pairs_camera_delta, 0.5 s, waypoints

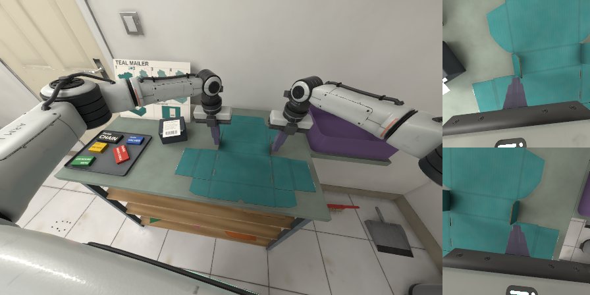R 224 1 610, -4 62 78, 99 14 -5, 0. L -18 -27 635, 7 63 77, 99 7 -15, 0. Base. Head 14 47. Camera 516, 0 -68 -73

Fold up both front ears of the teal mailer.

R: position x=+52 y=+111 z=-81 rotation rx=-4.7 ry=+2.1 rz=-1.7 grip=+1 | L: position x=-91 y=+95 z=-67 rotation rx=-3.4 ry=-3.0 rz=+2.9 | base forward=+0 left=+0 turn_left=+0.0
